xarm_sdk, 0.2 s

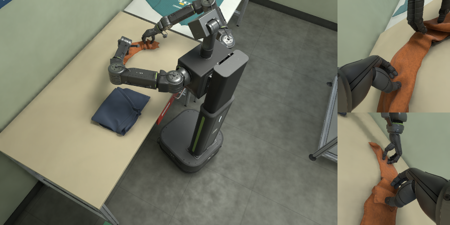R 560 -29 854, 11 14 -98, 61 77 18, 31, tips 12 17 105, 17 61 105, 4 61 105, -11 61 102, -24 63 92. L 600 127 835, 0 0 -100, -87 49 0, 16, tips 13 -25 104, 17 -53 105, 4 -53 105, -11 -49 102, -24 -50 92. Base. Camera -481 847 2158, 35 -39 -86, -69 -72 5
right.set_servo_cartesian([560.3, -29.4, 854.4, 169.8, -0.2, 141.7])
right.set_gripper_position(328)
right.move_thumb(12.3, 17.5, 104.8)
right.move_index(17.2, 61.0, 105.4)
right.move_middle(3.7, 61.3, 105.1)
right.move_ring(-10.8, 61.1, 102.3)
right.move_little(-23.6, 63.4, 91.8)
left.set_servo_cartesian([600.5, 127.1, 835.3, 179.9, 0.1, -119.1])
left.set_gripper_position(167)
left.move_thumb(13.0, -24.7, 104.4)
left.move_index(17.2, -52.9, 105.0)
left.move_middle(3.7, -53.3, 104.9)
left.move_ring(-10.7, -48.7, 102.4)
left.move_little(-23.6, -50.0, 91.7)
base.move(0.0, 0.0, 0.0)

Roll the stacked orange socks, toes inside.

right.set_servo_cartesian([551.3, -37.7, 874.8, 172.4, -0.2, 142.2])
right.set_gripper_position(333)
right.move_thumb(12.5, 17.6, 104.8)
right.move_index(17.2, 61.3, 105.4)
right.move_middle(3.6, 61.5, 105.2)
right.move_little(-23.9, 63.3, 91.8)
left.set_servo_cartesian([600.5, 127.2, 834.4, 179.9, 0.1, -119.0])
left.set_gripper_position(174)
left.move_thumb(12.9, -25.3, 103.8)
left.move_index(17.2, -53.2, 105.1)
left.move_middle(3.7, -54.5, 105.1)
left.move_ring(-10.8, -48.6, 102.4)
left.move_little(-23.5, -49.9, 91.7)
base.move(-0.1, 0.0, 0.0)
